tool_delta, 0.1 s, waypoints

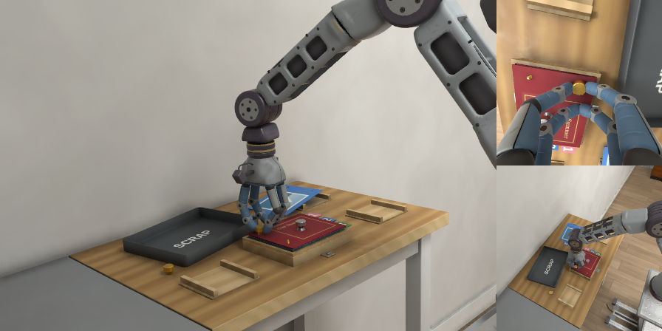R 10 435 1245, 0 100 0, -81 0 59, 15, tips 19 -15 146, 18 16 146, -18 6 142, -18 -5 143. Base. Camera 492, -1 24 97, 100 6 0

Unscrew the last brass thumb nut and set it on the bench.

R505512499500500411485t500517493i500475489m500488494r500513493 B500500500
